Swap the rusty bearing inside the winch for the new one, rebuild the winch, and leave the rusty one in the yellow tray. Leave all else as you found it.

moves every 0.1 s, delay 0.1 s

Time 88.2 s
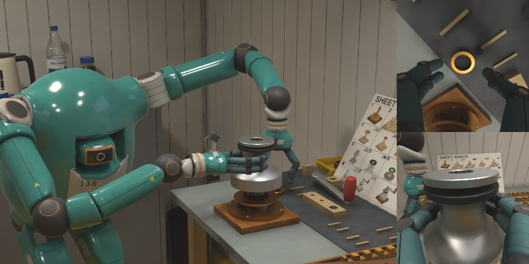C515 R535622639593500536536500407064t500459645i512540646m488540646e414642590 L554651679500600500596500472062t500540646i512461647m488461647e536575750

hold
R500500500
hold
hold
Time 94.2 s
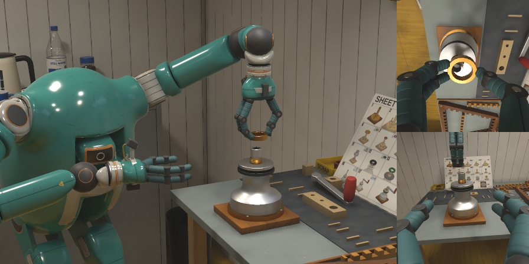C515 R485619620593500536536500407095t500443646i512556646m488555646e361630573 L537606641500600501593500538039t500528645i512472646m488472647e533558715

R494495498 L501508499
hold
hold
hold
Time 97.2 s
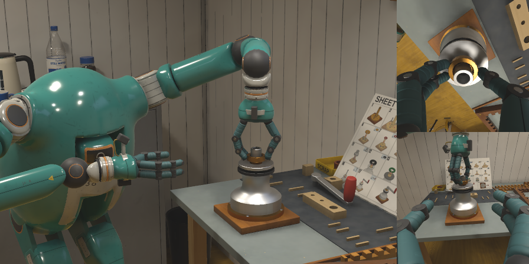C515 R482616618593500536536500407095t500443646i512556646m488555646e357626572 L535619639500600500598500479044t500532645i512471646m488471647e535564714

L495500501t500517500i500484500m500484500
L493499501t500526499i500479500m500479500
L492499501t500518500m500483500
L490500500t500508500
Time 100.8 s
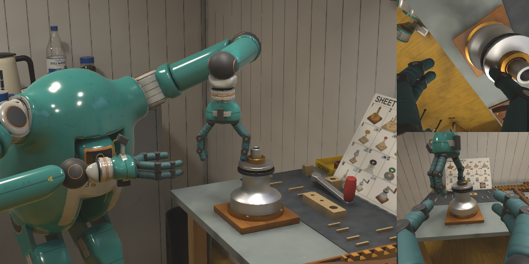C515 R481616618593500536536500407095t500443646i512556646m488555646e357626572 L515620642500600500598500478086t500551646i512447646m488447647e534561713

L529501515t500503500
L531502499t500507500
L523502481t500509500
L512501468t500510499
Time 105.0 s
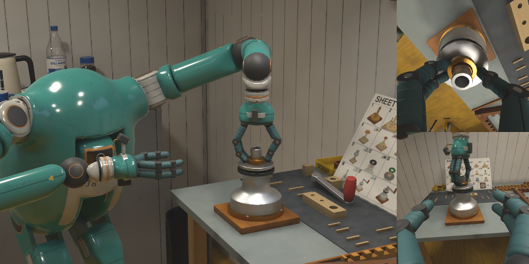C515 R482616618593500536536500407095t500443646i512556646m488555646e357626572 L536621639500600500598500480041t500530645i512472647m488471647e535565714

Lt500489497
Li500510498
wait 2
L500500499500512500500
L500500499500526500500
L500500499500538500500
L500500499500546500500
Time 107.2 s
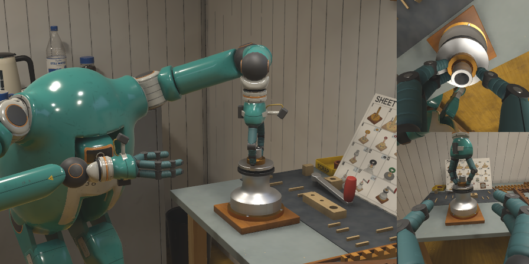C515 R482616618593500536536500407095t500443646i512556646m488555646e357626572 L534621639500600500480500402041t500530645i512470647m488474646e537570713

Lt500504500i500497500m500496500
Lt500507501i500493500m500491500
Lm500491500
Li500496500
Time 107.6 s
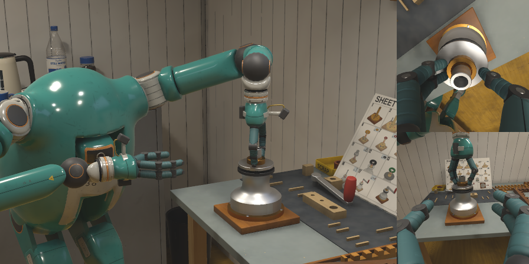C515 R482616618593500536536500407095t500443646i512556646m488555646e357626572 L535621638500600500480500402052t500535645i512466647m488467647e537570713

Lt500502500m500497500
hold
L500495500500502500500m500501500
L500488500500504500500
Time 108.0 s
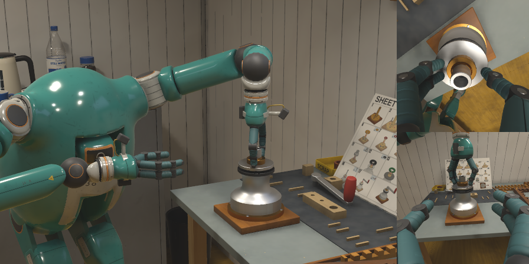C515 R482616618593500536536500407095t500443646i512556646m488555646e357626572 L535621638500600500480500402058t500538646i512463647m488462647e537570713

L501478500500507500500
L502469502500511500500e495487499
L512470507500514500500e496488504
L529481516501516500500
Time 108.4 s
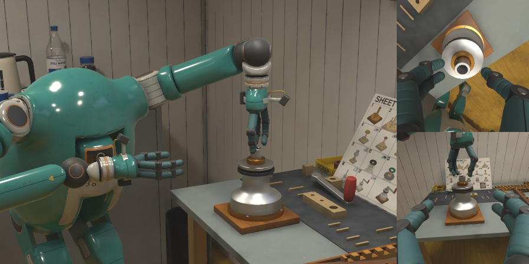C515 R482617618593500536536500407095t500443646i512556646m488555646e357626572 L536610639500600500466500406058t500538646i512463647m488463647e536566713

L541496523501517500500
L545508525500517500500
L545515524500517500500
L543521524500517500500
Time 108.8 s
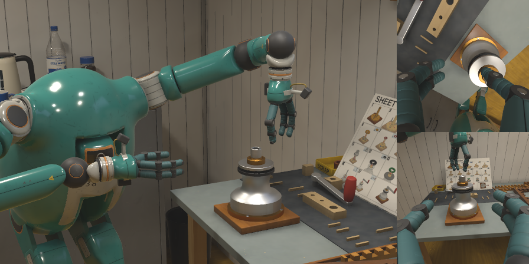C515 R482616618593500536536500407095t500443646i512556646m488555646e357626572 L554610649500600500444500417058t500538646i512463647m488463647e537567719

L541526523500517500500
L541527523500517500500
L541526523500517500500e503510509
L541526523500518500500e503509504
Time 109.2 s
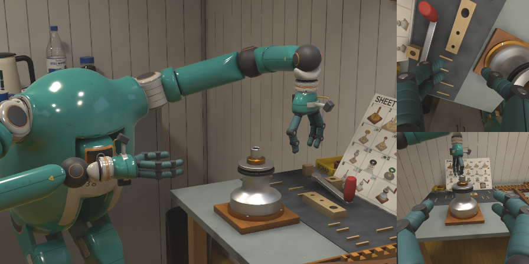C515 R482616618593500536536500407095t500443646i512556646m488555646e357626572 L572621659500600500425499434058t500538646i512463647m488463647e539574725

L540527522501517500500
L539530521502516500500
L532531516504513502500
L522534510507509503500
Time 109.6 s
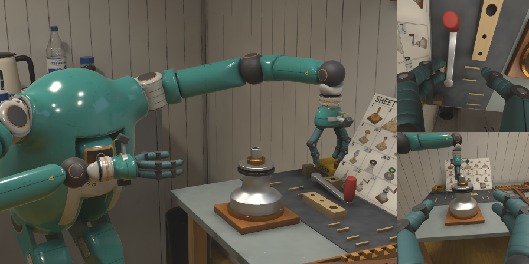C515 R482616618593500536536500407095t500443646i512556646m488555646e357626572 L590633669499600502411500454058t500538646i512463647m488463647e541579725

L512531505508505503500
L505523502507502502500
L501513500505501502500
L500505500
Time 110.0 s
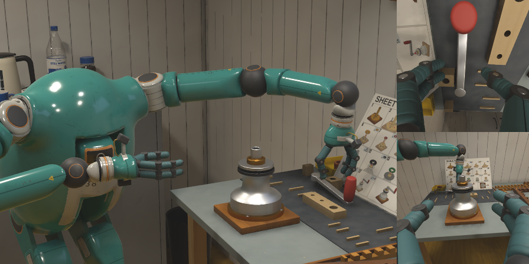C515 R482616618593500536536500407095t500443646i512556646m488555646e357626572 L594645671494599512408500460058t500538646i512463647m488463647e541586714

hold
hold
L501506501t500495500i500505500m500509500
L501513502m500510500
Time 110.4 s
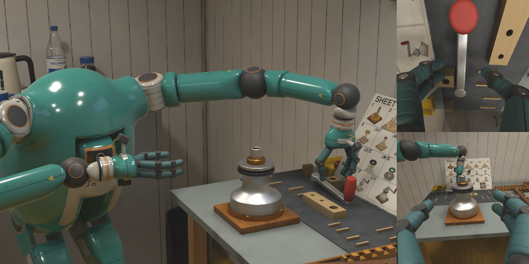C515 R482616618593500536536500407095t500443646i512556646m488555646e357626572 L594646671494599513408500461058t500538646i512463647m488463647e541587712

L500519502t500495500i500506500m500505500
L500521502t500495500i500506500m500505500
L500519501t500495500i500505500
L500514500t500498499i500502499m500502499
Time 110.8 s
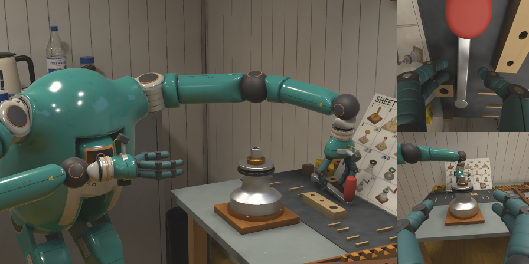C515 R482616618593500536536500407095t500443646i512556646m488555646e357626572 L595654672494599514408500460045t500532646i512470647m488471647e541591713

L500508499t500494499i500505499m500505499
Lt500498499i500503499m500502499
Lt500494499i500505499m500505499
Lt500500501i500499500m500498500
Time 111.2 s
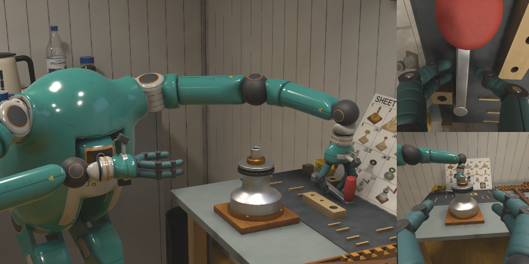C515 R482616618593500536536500407095t500443646i512556646m488555646e357626572 L594657672494599513408500460035t500527645i512475646m488475646e541593712

Lt500498501i500503501m500502501
Lt500497501i500504501m500503501
Lt500495500
Lt500495500i500506500m500505500
Lt500495500i500506500m500505500
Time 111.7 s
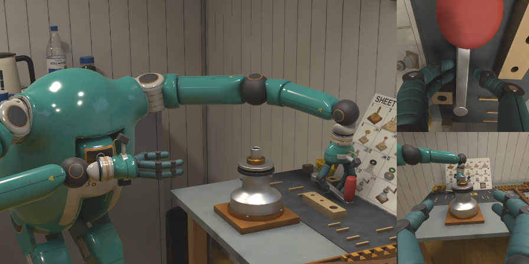C515 R482616618593500536536500407095t500443646i512556646m488555646e357626572 L594657672494599513408500460028t500523645i512478647m488478647e541593712

Lt500495500i500506500m500505500
Lt500495500i500506500m500505500
Lt500495500i500501500m500505500
Lt500499500m500505500
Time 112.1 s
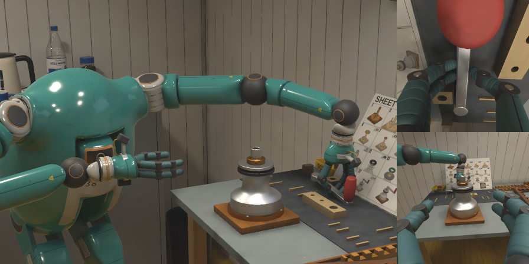C515 R482616618593500536536500407095t500443646i512556646m488555646e357626572 L595657672494599513408500460017t500518646i512483647m488483647e541593713

L500500500t500489495i500511496m500508497
Lt500477488i500520491m500517492
Lt500469482i500527487m500524488
hold
hold
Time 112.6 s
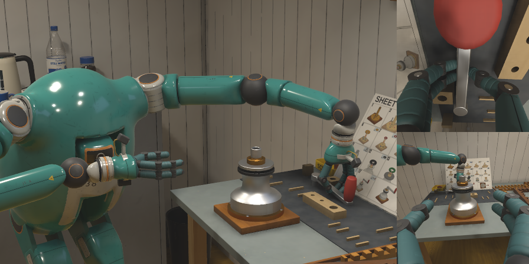C515 R482616618593500536536500407095t500443646i512556646m488555646e357626572 L595657672494599514408500460014t500516645i512485646m488485646e541593712

L500492500m500524489
L500484500500501499500t500471484
L498473500497501498500
L496463499495500497500
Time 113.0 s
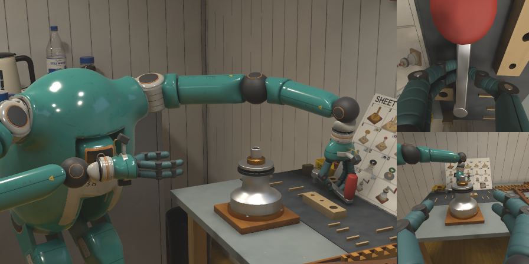C515 R482616618593500536536500407095t500443646i512556646m488555646e357626572 L595654672494599514408500461013t500515644i512485646m488485646e541591713

L494454497493500495500
L490450494492501495500
L485452487494501496500
L479458478495500497500e496480503
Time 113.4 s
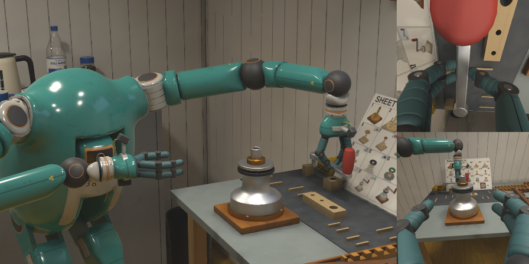C515 R482616618593500536536500407095t500443646i512556646m488555646e357626572 L592636670501600504408502462013t500515644i512485646m488485646e541581724

L474465471e495482493
L470471467
L469474464500500500500
L468474463
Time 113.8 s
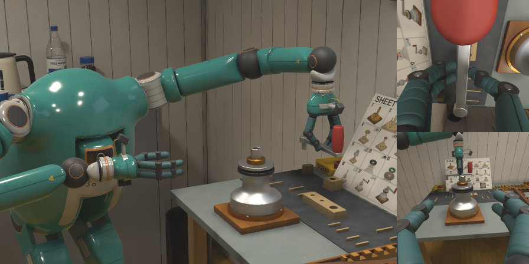C515 R482617618593500536536500407095t500443646i512556646m488555646e357626572 L581620659504600500408503462013t500515644i512485646m488485646e539574721

L468474464
L469475464
L469476464
L468478464
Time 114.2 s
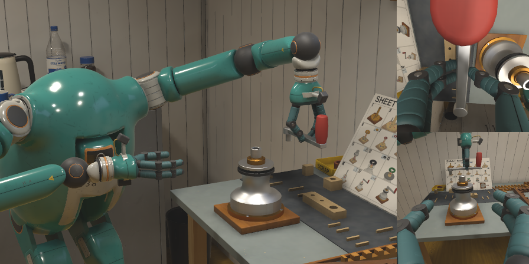C515 R482616618593500536536500407095t500443646i512556646m488555646e357626572 L567608643504600500408504462013t500515644i512485646m488485646e536569709

L466483462
L466490461
L468496464
L472501470e485495476
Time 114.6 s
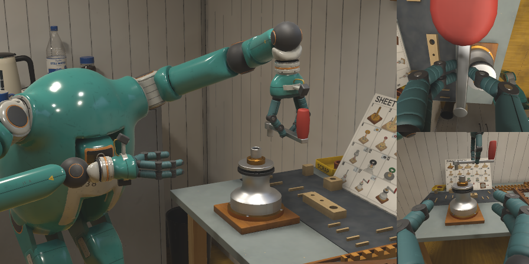C515 R482616618593500536536500407095t500443646i512556646m488555646e357626572 L553601626504600500408503462013t500515644i512485646m488485646e530566694

L482506481e491497487
L492508492e499504495
L499506498e501504501
L500502500m500525488e501501502
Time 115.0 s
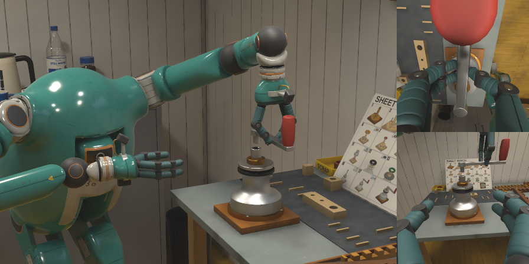C515 R482616618593500536536500407095t500443646i512556646m488555646e357626572 L544603617504600500408503462013t500515644i512485646m488485646e526565687

hold
hold
hold
hold
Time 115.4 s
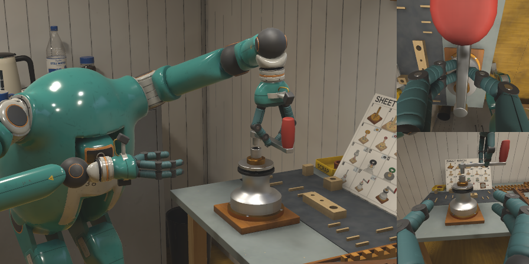C515 R482616618593500536536500407095t500443646i512556646m488555646e357626572 L544604617503600500408503462013t500515644i512485646m488485646e526566687

L501499500
hold
hold
hold
L499503500
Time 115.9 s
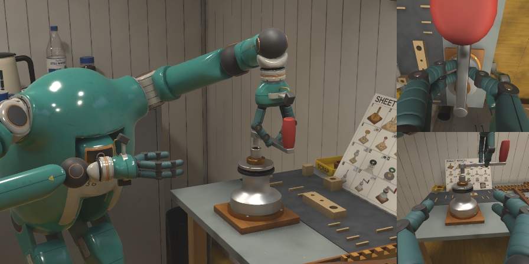C515 R482616618593500536536500407095t500443646i512556646m488555646e357626572 L545604617503600500408503462013t500515644i512485646m488485646e526566687

L498507501
L499509501
L500508501
L500505500
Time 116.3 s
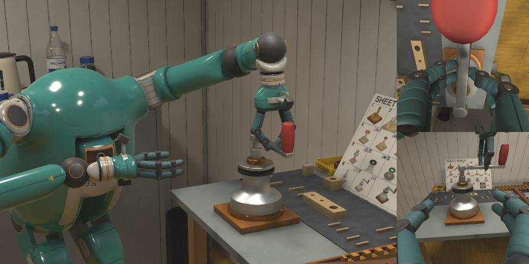C515 R482616618593500536536500407095t500443646i512556646m488555646e357626572 L544607617504600500408503462013t500515644i512485647m488485646e527567688

L500502500
hold
hold
L500503500
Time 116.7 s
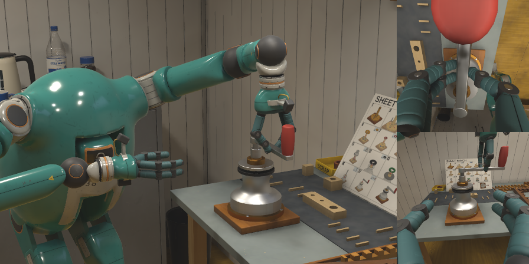C515 R482616618593500536536500407095t500443646i512556646m488555646e357626572 L544608617503600500408503462013t500515644i512485646m488485646e528568688

L499507499
L500508499501500500500
L500507499502500501500
L500507498503500502500
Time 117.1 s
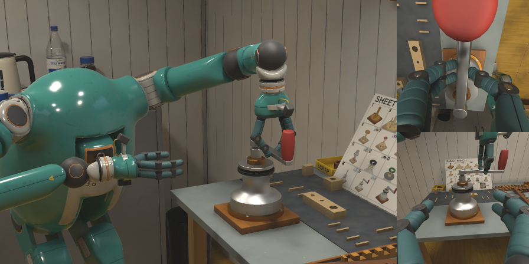C515 R482616618593500536536500407095t500443646i512556646m488555646e357626572 L544611617503600501408503462013t500515644i512485647m488485646e528569688

L500506498504500502500
L500503499
L500501500501500500500
L500501500
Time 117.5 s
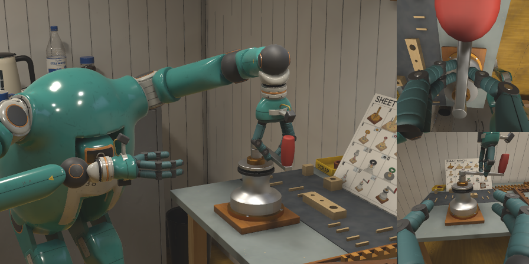C515 R482616618593500536536500407095t500443646i512556646m488555646e357626572 L544613616501600506407503462013t500515644i512485646m488485646e526570685

hold
hold
L500500500497500499500
L500499499496500499500
L501500499
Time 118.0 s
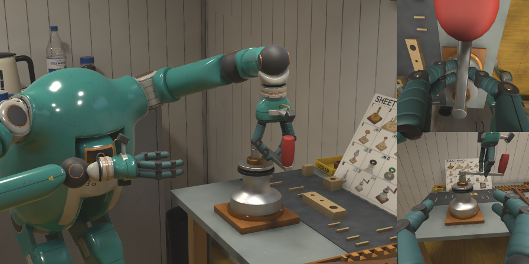C515 R482616618593500536536500407095t500443646i512556646m488555646e357626572 L544613616502600504407503463013t500515644i512485646m488485646e527570685

L501501498501499500500
L500501498502499501500
hold
Lt500472485m500525487
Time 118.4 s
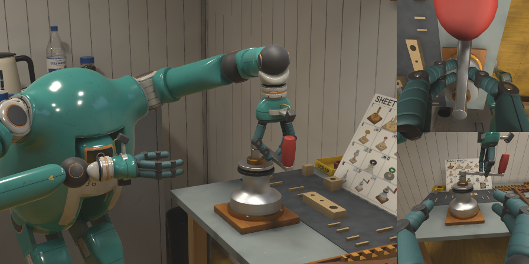C515 R482616618593500536536500407095t500443646i512556646m488555646e357626572 L544613616501600505408503462013t500515644i512485646m488485646e527570685

hold
L500500499499500499500
L500499499497500499500
L500498500495500498500
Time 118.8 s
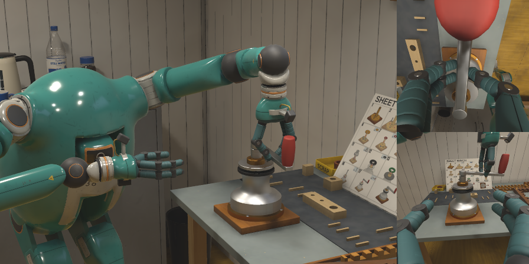C515 R482616618593500536536500407095t500443646i512556646m488555646e357626572 L544613616502600504408503462013t500515644i512485646m488485646e527570685

L500497501494500498500
L499496501495500498500
L499497501497500499500
hold
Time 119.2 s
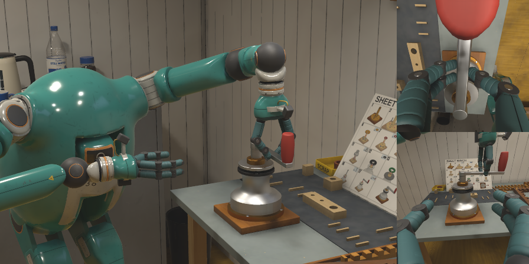C515 R482616618593500536536500407095t500443646i512556646m488555646e357626572 L544612617504600497407503462013t500515644i512485646m488485646e529570690

hold
L501501499502500501500
L501503498504500502500
hold
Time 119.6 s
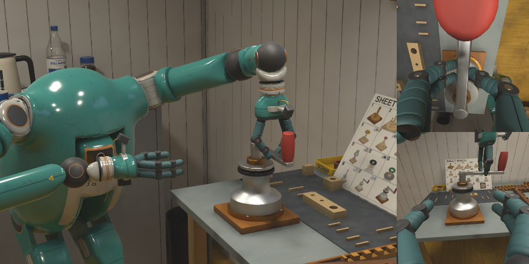C515 R482616618593500536536500407095t500443646i512556646m488555646e357626572 L544613617503600499407502462013t500515644i512485646m488485646e529570690

hold
L500499500500499500500
hold
L499500499500500500500
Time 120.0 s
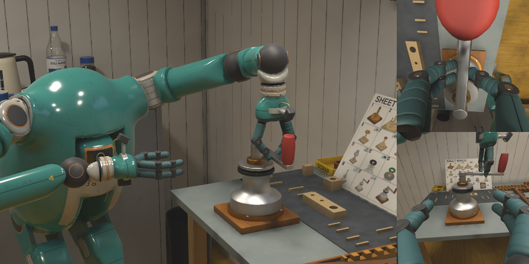C515 R482616618593500536536500407095t500443646i512556646m488555646e357626572 L544613617502600501408502462013t500515644i512485646m488485646e528570688

Lt500474487i500523490m500523490
L500500499t500488495i500511496m500511496
Lt500501500i500499500m500500501
Lt500502500i500498500m500498500
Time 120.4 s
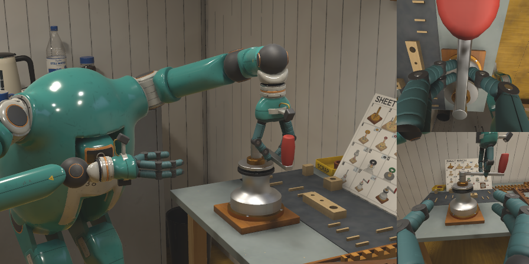C515 R482616618593500536536500407095t500443646i512556646m488555646e357626572 L544613617502600501408502462014t500516645i512485647m488484646e528570688

Lt500502500i500497500m500497500
Lt500503499i500496499m500497499
Lt500510500i500490500m500490500
Lt500512501i500488500m500488500
